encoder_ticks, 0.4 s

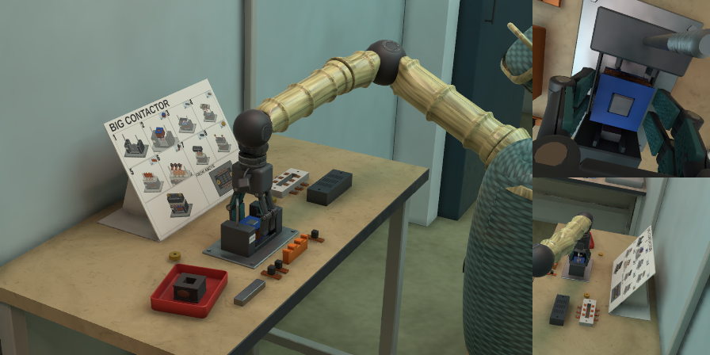R joints 115 19 76 99 -68 -82 -9, 680 98 54, 0 0 -100, 100 -9 0, 69. Torso joints 442. Camera -101 1670 937, 39 -83 -40, -90 -44 1
3352,2262,2917,3177,1279,1119,1944,69,442

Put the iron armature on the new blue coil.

3367,2259,2923,3166,1297,1108,1937,69,442
